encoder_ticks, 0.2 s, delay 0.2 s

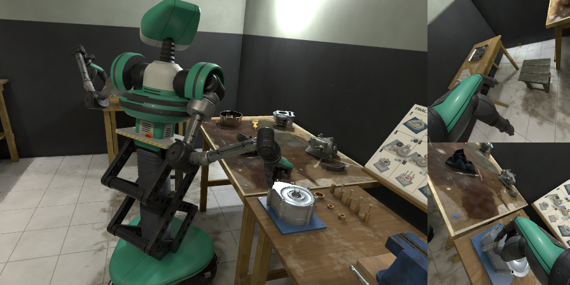R joints -31 -2 109 115 85 -104 -59, -37 -546 102, 3 0 -100, 97 -24 3, 0, tips 12 37 124, 18 56 125, 6 45 70, -10 41 62, -21 41 55. L joints 5 50 79 90 59 -115 -44, 241 677 226, 0 0 -100, -100 0 0, 96, tips 15 12 123, 21 -106 124, 4 -106 125, -13 -107 122, -28 -104 102. Torso joints 200. Base. Camera -838 -746 581, 81 44 -39, 50 -86 6
1696,2027,3288,3358,3010,868,1378,0,12,37,124,18,56,125,6,45,70,-10,41,62,-21,41,55,2103,2617,2945,3074,2716,738,1550,96,15,12,123,21,-106,124,4,-106,125,-13,-107,122,-28,-104,102,200,0,0,2048

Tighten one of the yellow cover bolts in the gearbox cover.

1696,2027,3288,3358,3009,868,1378,4,17,32,124,16,61,125,6,45,69,-10,41,62,-21,41,55,2103,2617,2945,3074,2716,738,1551,96,15,12,123,21,-106,124,4,-106,125,-13,-107,122,-28,-104,102,200,0,0,2048
